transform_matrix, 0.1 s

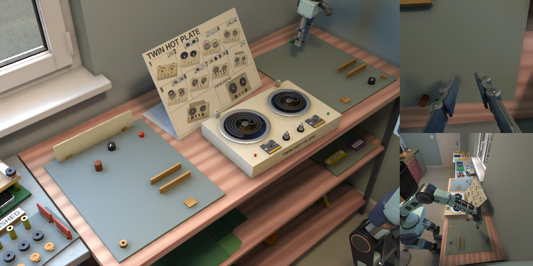R 652 -60 120, 13 2 -99, -19 98 0, 37. Base. Camera -356 1274 1085, 58 -47 -67, -64 -77 -1
matrix: -0.974 -0.186 0.128 0.652 -0.185 0.982 0.025 -0.060 -0.130 0.001 -0.992 0.120; gripper: 0.037
base: 0.000 0.000 0.000

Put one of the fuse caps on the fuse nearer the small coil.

matrix: -0.969 -0.204 0.139 0.687 -0.202 0.979 0.028 -0.105 -0.142 -0.001 -0.990 0.120
